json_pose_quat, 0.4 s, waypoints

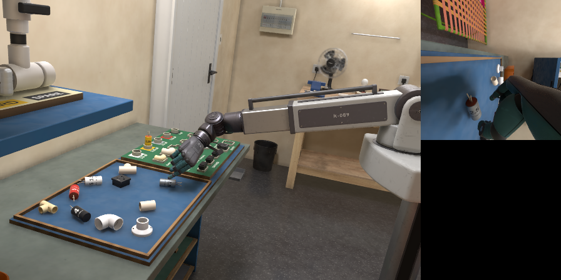R 752 -6 866, 71 5 -70, -6 100 0, 27, tips 15 15 122, 15 80 123, 6 36 87, -9 31 78, -18 32 70. Base. Camera 622 1097 1337, 1 -95 -30, -99 -5 11
{"arm": {"position": [0.752, -0.006, 0.866], "rotation": [0.387, -0.030, 0.922, 0.012], "gripper": 0.027, "thumb": [0.015, 0.015, 0.122], "index": [0.015, 0.080, 0.123], "middle": [0.006, 0.036, 0.087], "ring": [-0.009, 0.031, 0.078], "little": [-0.018, 0.032, 0.070]}, "base": [0.000, 0.000, 0.000]}

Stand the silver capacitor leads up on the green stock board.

{"arm": {"position": [0.753, -0.008, 0.866], "rotation": [0.383, -0.026, 0.923, 0.009], "index": [0.015, 0.079, 0.123], "middle": [0.006, 0.035, 0.086], "little": [-0.018, 0.032, 0.071]}}
